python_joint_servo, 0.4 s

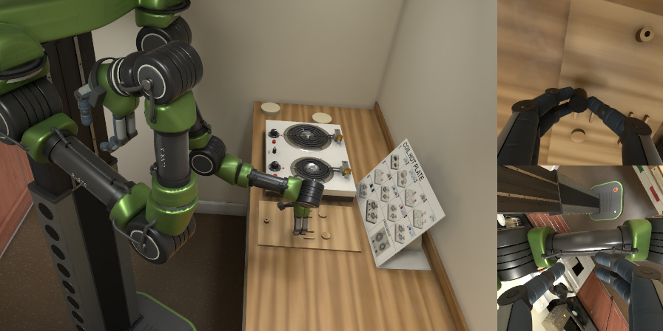R joints -1 61 119 -1 112 1, 303 -215 1597, -47 -1 -88, 88 0 -47, 40, tips 0 -29 145, 12 28 146, -12 28 146. L joints 16 13 73 -38 -99 -71, 487 409 924, 1 0 -100, -60 80 0, 15, tips 0 17 145, 12 -16 146, -12 -16 146. Torso joints 825. Base. Camera 849 -649 2049, -38 69 -62, 85 52 6
right.servo_j([-0.021, 1.071, 2.072, -0.014, 1.958, 0.011])
right.gripper.move(0.040)
right.move_thumb(0.000, -0.029, 0.145)
right.move_index(0.012, 0.028, 0.146)
right.move_middle(-0.012, 0.028, 0.146)
left.servo_j([0.286, 0.235, 1.266, -0.657, -1.732, -1.245])
left.gripper.move(0.015)
left.move_thumb(0.000, 0.017, 0.145)
left.move_index(0.012, -0.016, 0.146)
left.move_middle(-0.012, -0.016, 0.146)
torso.move(0.825)
base.move(0.000, 0.000, 0.000)

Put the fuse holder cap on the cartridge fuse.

right.servo_j([-0.020, 1.071, 2.074, -0.013, 1.956, 0.010])
left.servo_j([0.549, 0.077, 1.609, -0.431, -1.912, -0.724])
left.gripper.move(0.000)
left.move_thumb(0.000, 0.006, 0.142)
left.move_index(0.012, -0.007, 0.143)
left.move_middle(-0.012, -0.008, 0.144)
